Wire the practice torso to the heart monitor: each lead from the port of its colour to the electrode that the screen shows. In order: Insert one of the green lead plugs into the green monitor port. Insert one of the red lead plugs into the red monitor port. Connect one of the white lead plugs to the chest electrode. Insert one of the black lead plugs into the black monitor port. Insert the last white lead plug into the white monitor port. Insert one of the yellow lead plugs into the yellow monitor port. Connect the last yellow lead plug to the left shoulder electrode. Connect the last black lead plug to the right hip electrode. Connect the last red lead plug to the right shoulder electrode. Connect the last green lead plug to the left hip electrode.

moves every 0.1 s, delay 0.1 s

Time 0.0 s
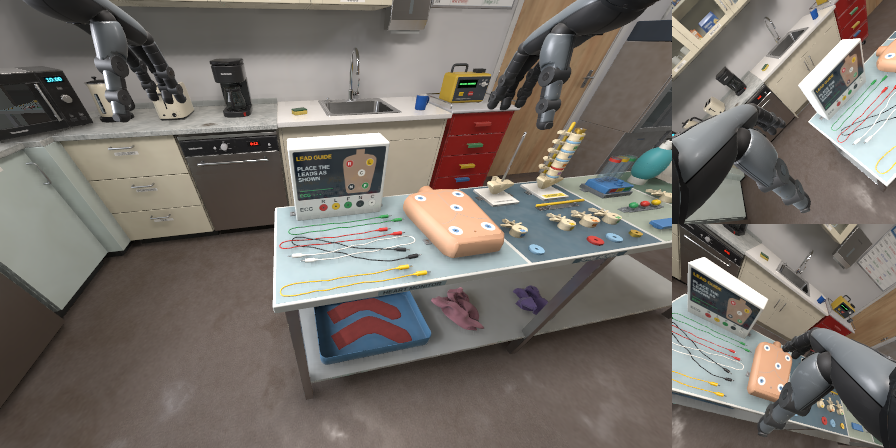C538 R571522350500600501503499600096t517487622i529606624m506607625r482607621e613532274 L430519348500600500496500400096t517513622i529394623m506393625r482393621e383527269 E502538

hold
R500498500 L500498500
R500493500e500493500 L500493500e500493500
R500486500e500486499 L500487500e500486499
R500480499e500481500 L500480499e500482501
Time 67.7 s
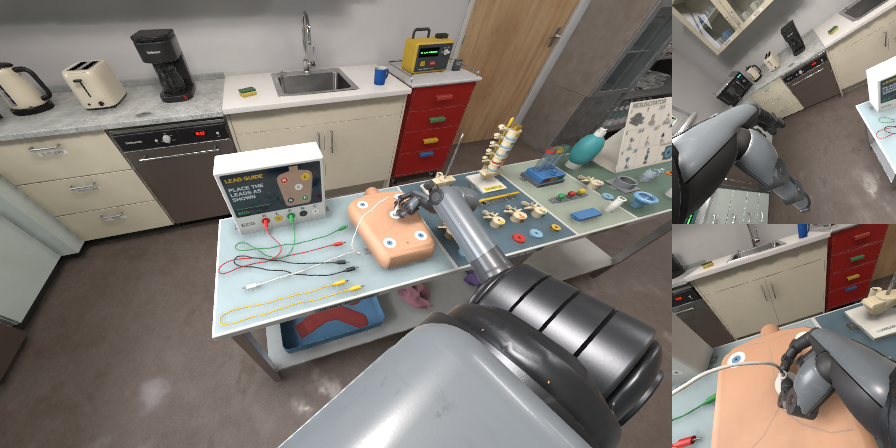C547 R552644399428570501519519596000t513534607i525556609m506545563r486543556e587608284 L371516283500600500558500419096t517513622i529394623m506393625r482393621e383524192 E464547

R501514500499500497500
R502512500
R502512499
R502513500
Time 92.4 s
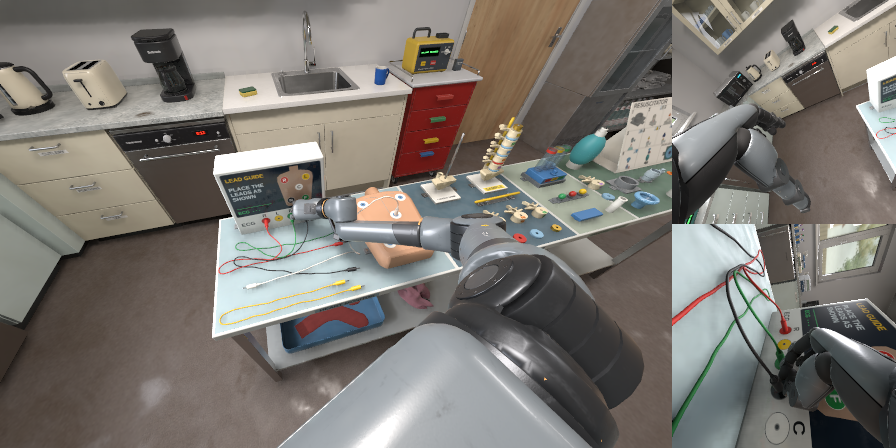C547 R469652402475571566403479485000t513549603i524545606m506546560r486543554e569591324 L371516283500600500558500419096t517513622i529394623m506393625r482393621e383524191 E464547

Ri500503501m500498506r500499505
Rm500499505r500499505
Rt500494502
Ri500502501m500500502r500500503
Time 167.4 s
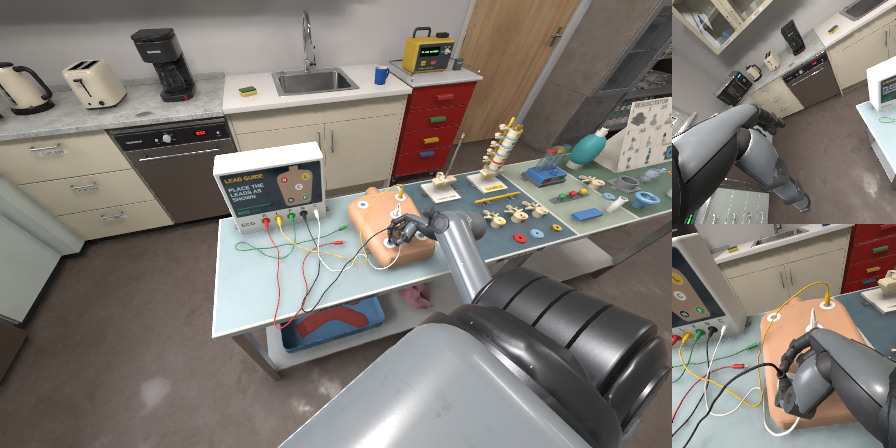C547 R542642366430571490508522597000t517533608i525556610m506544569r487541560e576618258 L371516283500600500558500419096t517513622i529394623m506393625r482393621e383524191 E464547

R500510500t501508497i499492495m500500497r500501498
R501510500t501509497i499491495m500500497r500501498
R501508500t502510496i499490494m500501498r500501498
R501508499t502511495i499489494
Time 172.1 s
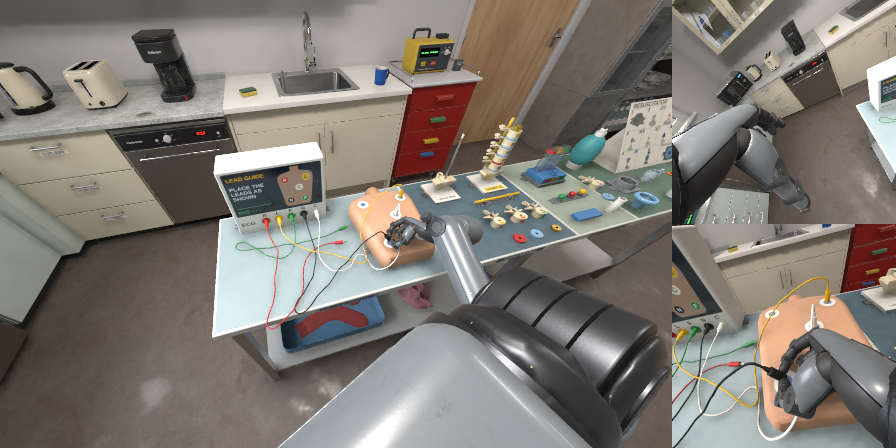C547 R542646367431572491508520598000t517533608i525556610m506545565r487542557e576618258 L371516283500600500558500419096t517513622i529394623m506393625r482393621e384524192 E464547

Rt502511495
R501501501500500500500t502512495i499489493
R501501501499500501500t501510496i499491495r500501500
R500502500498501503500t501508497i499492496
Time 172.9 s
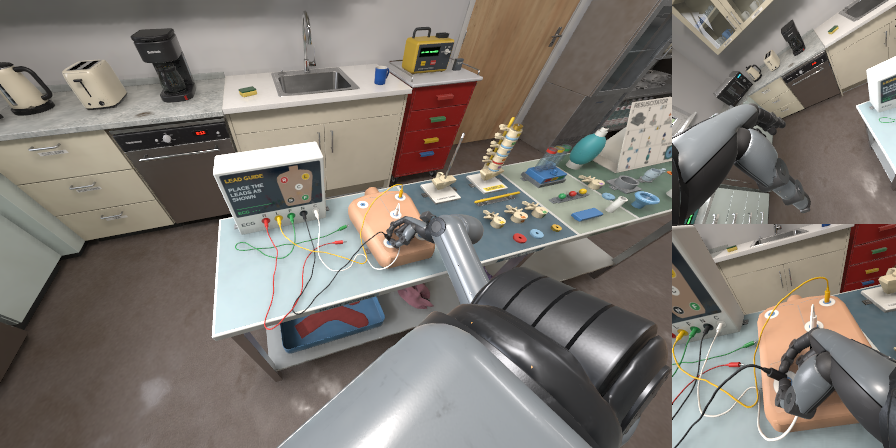C547 R542646367430571491508520598000t516534608i525556610m506545564r486543557e575618258 L371516283500600500558500419096t517513622i529394623m506393625r482393621e383524191 E464547

Rt502504498m500499503r500499503
Ri500496497m500499503r500499503
R499500500m500500503r500499503
R499498500t501504499i500496498r500500503
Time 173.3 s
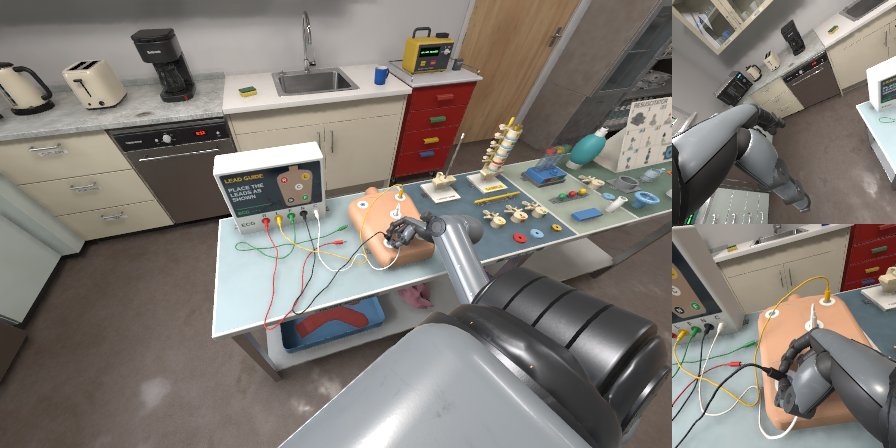C547 R542645367430571491508521597000t517533608i525555610m506544568r487541559e575618257 L371516283500600500558500419096t517513622i529394623m506393625r482393621e383524191 E464547

R500495500m500500502
R500491500
R500488500m500500501r500500501
R500488500m500500501
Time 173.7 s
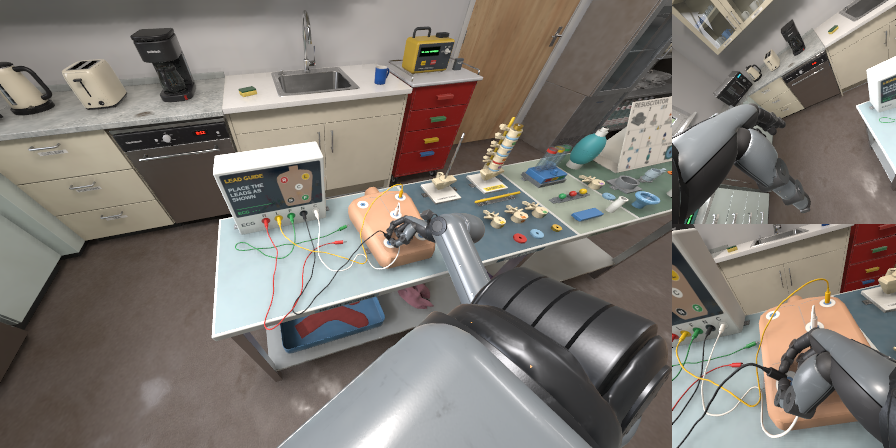C548 R541643366430571491508521597000t517533609i525556610m506544570r487541562e576618257 L371516283500600500558500419096t517513622i529394623m506393625r482393621e383524191 E464547

R500492500
hold
hold
Rr500500501
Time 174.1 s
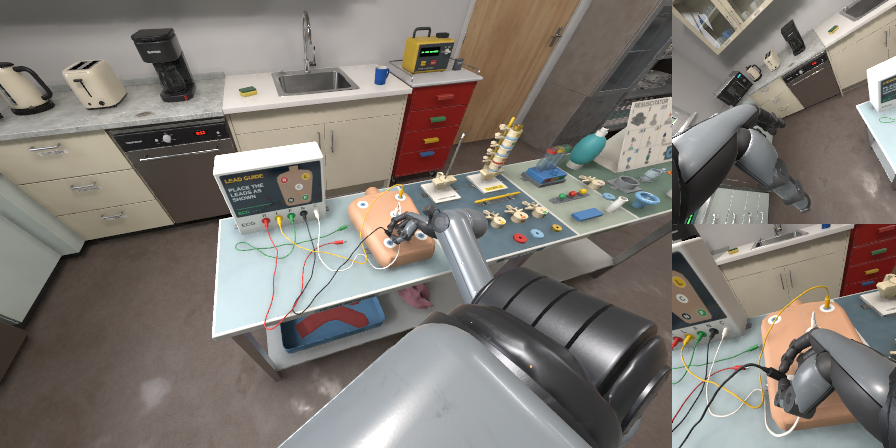C548 R541640366430571491508521597000t517533609i525556610m506544571r487541563e576617258 L371516283500600500558500419096t517513622i529394623m506393625r482393621e383524191 E464547

Rm500500501
R501502500t501506498i499494497m500500499r500500499
R502506500t501506497i499493496m500500497r500500497
R502508500t501507497
R501507500m500500497r500500497
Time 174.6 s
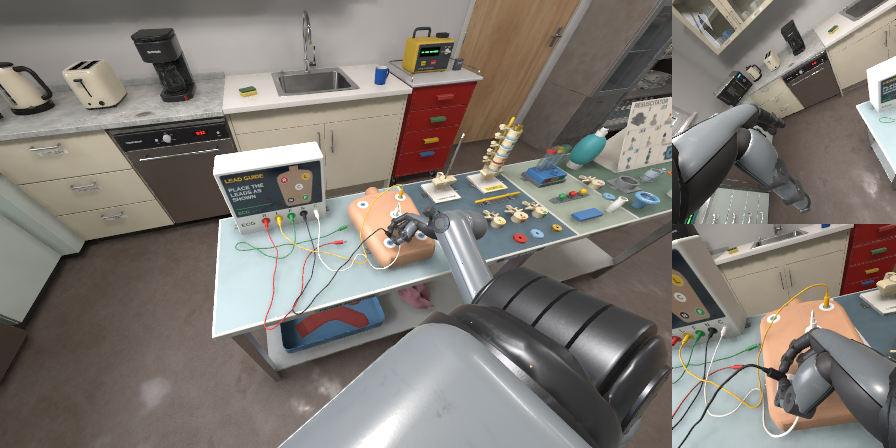C547 R542642366430571491508521597000t516534609i525555611m506544569r487541562e576617258 L371516283500600500558500419096t517513622i529394623m506393625r482393621e383524191 E464547

R500507500m500500497r500500497
R500507500r500501498
R500507500
R500507500m500501498r500501499
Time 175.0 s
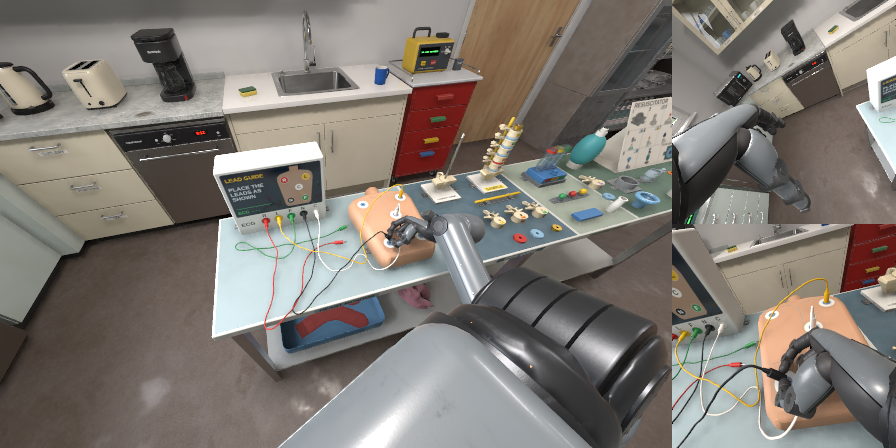C547 R542645366430571490508521597000t516534609i525556611m506544566r487542558e576618257 L371516283500600500558500419096t517513622i529394623m506393625r482393621e383524191 E464547

R500507500
R500508499r500501499
R500509499t502508496i499492495
R500508499498500501500t502509496i499491495m500500499
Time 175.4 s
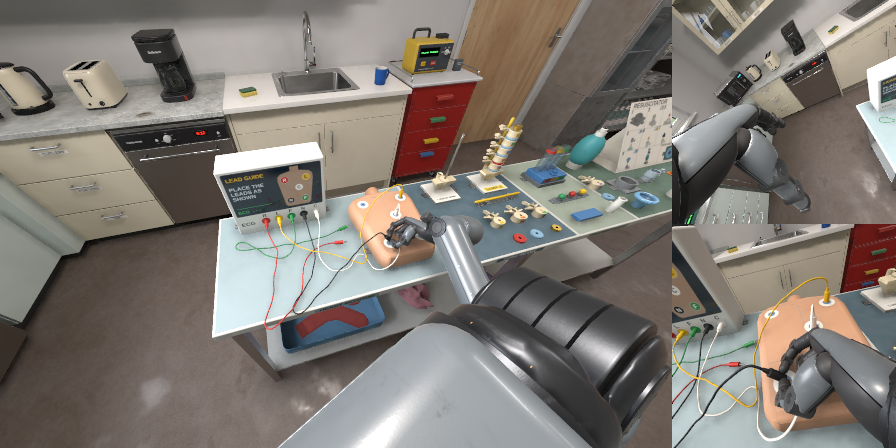C547 R542646367431572491508519598000t516534609i525556611m506545564r486542557e576618258 L371516283500600500558500419096t517513622i529394623m506393625r482393621e383524192 E464547

Rt502510495i499490494
Rt502511495i499489493
R500508498t502512494
R500501501500500500500
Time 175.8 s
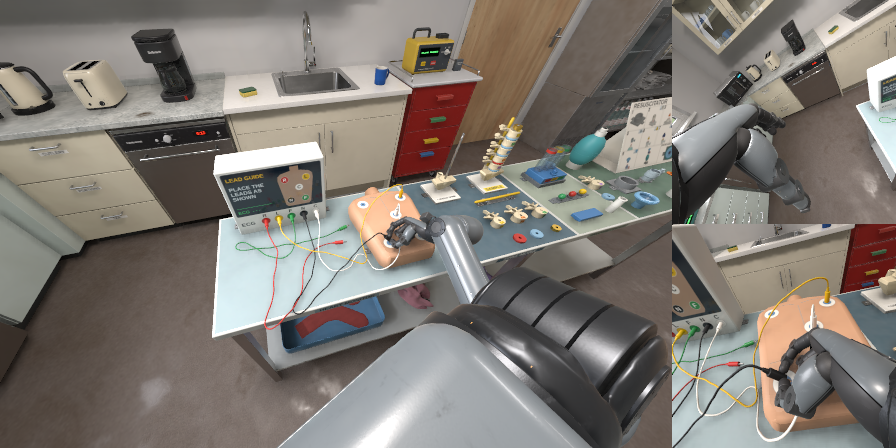C547 R542646367431572491508520598000t516534609i525555610m506545563r486542556e576618258 L371516283500600500558500419096t517513622i529394623m506393625r482393621e383524192 E464547

R500500501499500501500
R500499500498501503500
R500497499499500498500t502509496i499491495
R499497500502499489500i499490494
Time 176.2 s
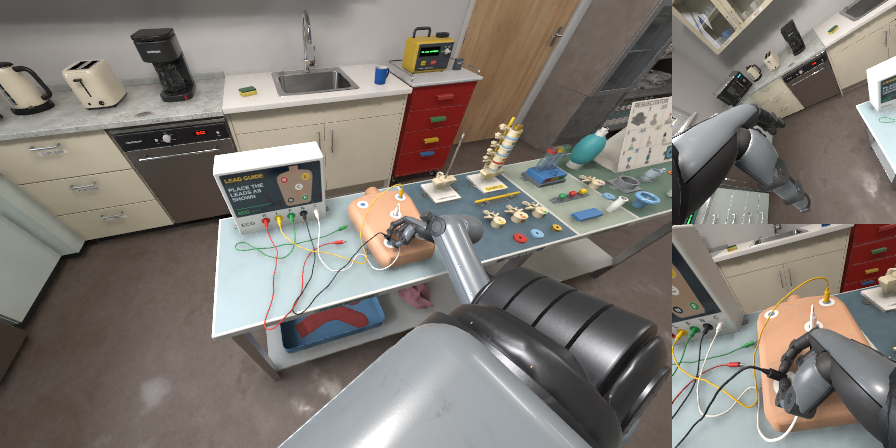C548 R542645367431572491508521597000t516534608i525555611m506545563r486543557e575618257 L371516283500600500558500419096t517513622i529394623m506393625r482393621e383524191 E464547

R499496503503498483500t502507497i499492496r500500499
R499497505504498482500i499493496
R499497506504498482500r500500501
R499499507504498481500m500500501r500500501
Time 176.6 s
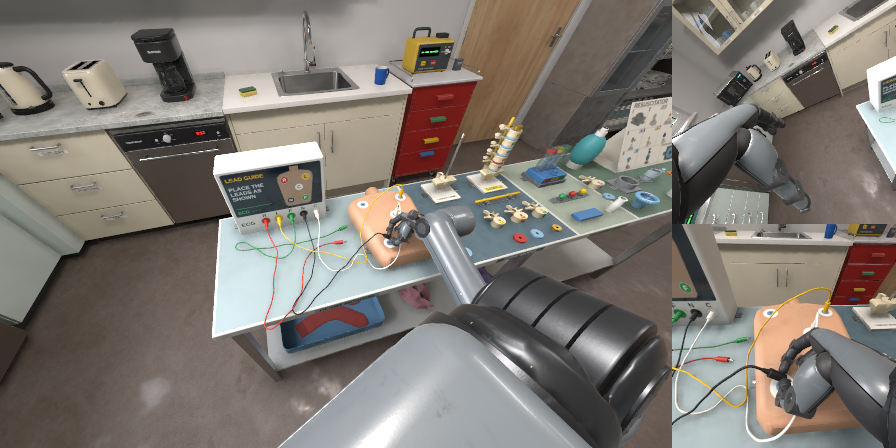C547 R543645368450586493510514599000t516534609i525555611m506545563r486543556e577617259 L371516283500600500558500419096t517513622i529394623m506393625r482393621e383524191 E464547

R499499508504497481500
R499499508504497481500
R499499508504498481500
R499499508504498482500
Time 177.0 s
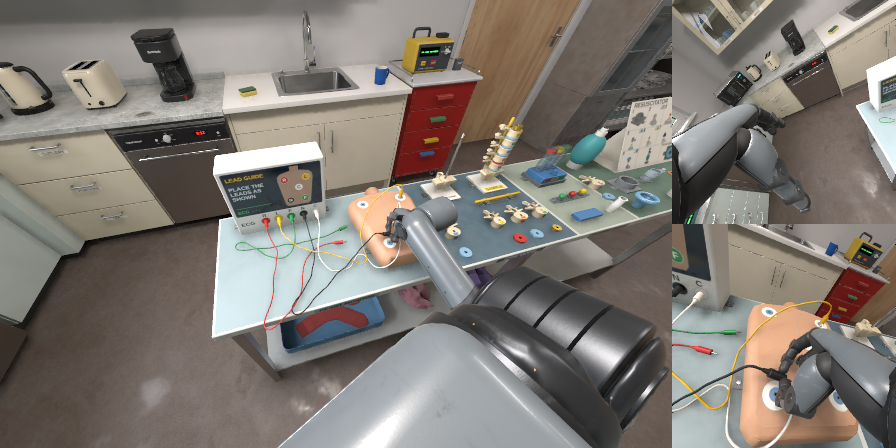C547 R543644372477597497509505599000t516534609i525555611m506545564r486543557e579617264 L371516283500600500558500419096t517513622i529394623m506393625r482393621e383524191 E464547

R499500508504498481500
R499501508504498481500
R499501507504498482500
R498501505503498482500
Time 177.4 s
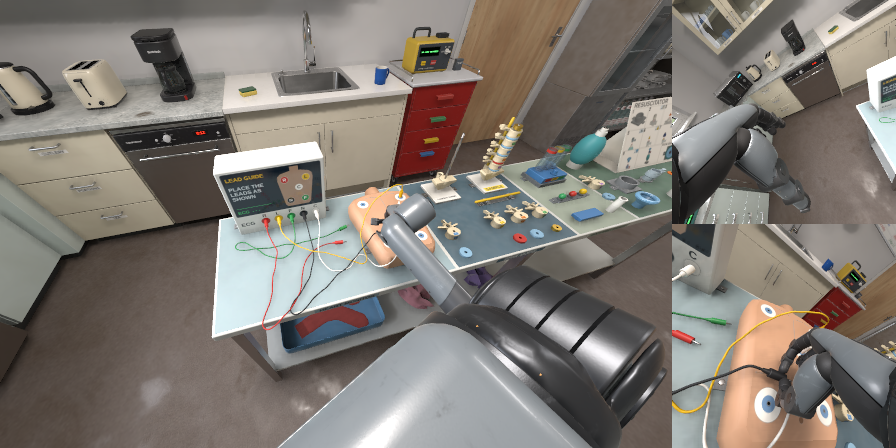C547 R544645376505600503507497600000t516534609i525555611m506545564r486543557e579616270 L371516283500600500558500419096t517513622i529394623m506393625r482393621e383524191 E464547

R498501503504498481500
R498502502504498481500
R498502501504498481500
R498502500503497481500
